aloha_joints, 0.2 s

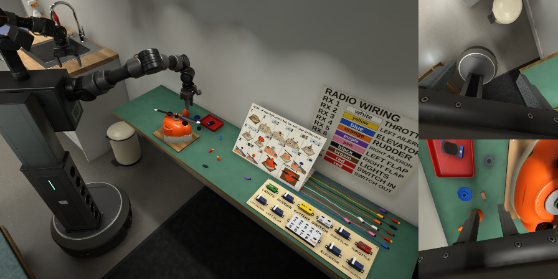R joints 19 118 -58 86 -56 29 21, 191 -775 141, 0 1 -100, -82 57 1, 34. L joints 143 -13 -133 90 -30 51 -159, 484 -42 289, 0 0 -100, 0 -100 0, 110. Torso joints 722. Base. Camera -1130 -772 1113, 72 -7 -69, -9 -100 0
[2.501, -0.226, -2.323, 1.570, -0.528, 0.898, -2.775, 1.00, 0.335, 2.059, -1.005, 1.502, -0.976, 0.502, 0.365, 0.31, 0.722, 0.000, 0.000, 0.000]

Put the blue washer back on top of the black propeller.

[2.501, -0.227, -2.323, 1.569, -0.528, 0.899, -2.775, 1.00, 0.140, 1.900, -0.822, 1.284, -1.004, 0.490, 0.335, 0.31, 0.722, 0.000, 0.000, 0.000]
